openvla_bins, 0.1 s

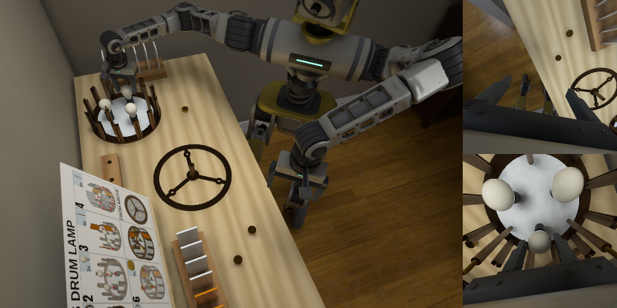R -404 -249 1234, -4 58 81, -100 -9 2, 54. L 159 92 831, -4 58 81, -95 -27 15, 110. Base. Camera 969, 4 -58 -81

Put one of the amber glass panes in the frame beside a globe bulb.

127 119 118 128 127 127 126 128 128 128 128 128 128 255 128 128 128
